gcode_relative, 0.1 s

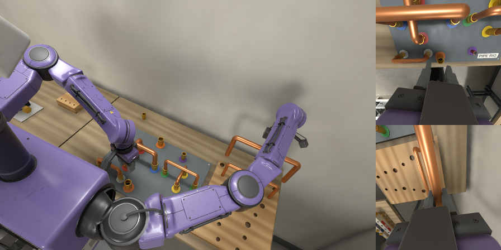R 587 -549 1088, 0 0 -100, 100 -3 0, 21. L 300 -70 1017, 2 -1 -100, -25 -97 0, 36. Base. Camera -39 -369 1741, 66 18 -73, 40 -91 14

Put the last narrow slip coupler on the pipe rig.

T1 G91 G1 X-4.2 Y12.6 Z12.7 A0.0 B0.0 C-2.7 S0.0
T2 G91 G1 X18.8 Y7.8 Z1.4 A-0.2 B-1.0 C0.4 S36.3
